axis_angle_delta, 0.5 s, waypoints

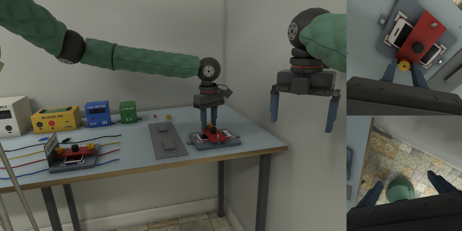R 700 -239 920, 0 0 -100, 0 -100 0, 110. L 814 101 807, 0 0 -100, -96 29 0, 35. Base. Camera 113 -374 1131, 69 65 -32, 67 -74 -6

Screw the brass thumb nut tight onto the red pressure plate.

right position: 0.0 0.0 0.0; rotation: -0.69 -0.72 -0.01 0.1
left position: 0.0 0.0 -0.1; rotation: 0.00 0.00 1.00 64.7
base: 0.0 0.0 0.0
